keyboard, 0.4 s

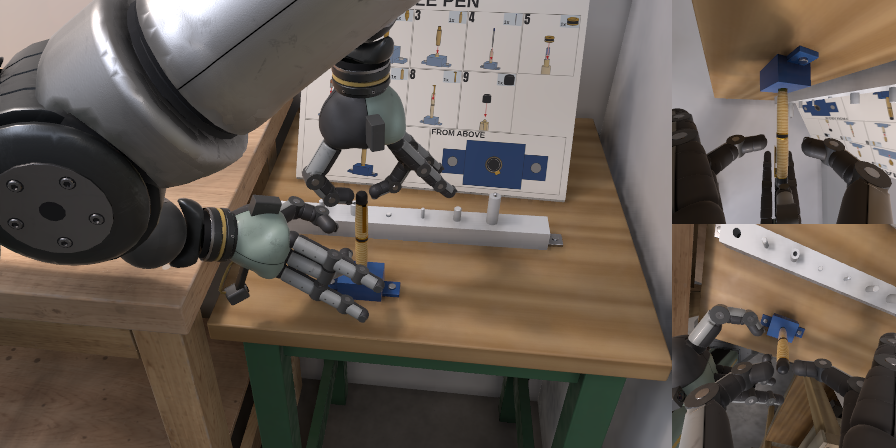R 14 441 617, 0 100 1, 96 0 26, 18, tips 0 -20 128, 23 101 131, 0 16 130, -23 99 133. L -10 497 611, 86 37 35, -34 -9 94, 35, tips 0 27 129, 23 -101 131, 0 -25 131, -23 -101 131. Base. Camera 1405, -2 61 79, 100 4 0

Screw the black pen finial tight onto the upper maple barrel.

R> x12 thumb 0 4 1 index 0 0 -1 middle 0 -5 1 L> x1
